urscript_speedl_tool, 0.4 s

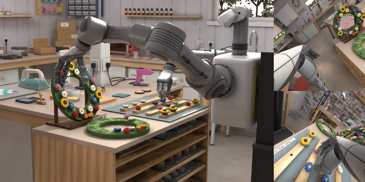R 163 472 2336, -1 100 -1, -52 -1 -85, 39, tips 14 23 134, 26 78 136, 7 78 136, -11 44 71. L -239 269 1595, 0 100 0, 84 0 -54, 104, tips 9 10 133, 25 -112 135, 6 -113 135, -11 -113 131. Base. Camera 1421, 0 19 98, 100 -1 0

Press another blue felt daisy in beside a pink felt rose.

speedl(in_tool([0.009, -0.052, 0.017, 0.01, -0.01, -0.14]), a=5) # right
rq_move(160) # right
set_thumb([0.000, 0.000, 0.000]) # right
set_index([0.000, 0.000, 0.000]) # right
set_middle([0.000, 0.000, 0.000]) # right
set_ring([0.000, 0.000, 0.000]) # right
speedl(in_tool([0.001, 0.000, 0.000, 0.00, 0.00, 0.00]), a=5) # left
rq_move(0) # left
set_thumb([0.000, 0.000, 0.000]) # left
set_index([0.000, 0.000, 0.000]) # left
set_middle([0.000, 0.000, 0.000]) # left
set_ring([0.000, 0.000, 0.000]) # left
set_base([0.000, 0.000, 0.000])
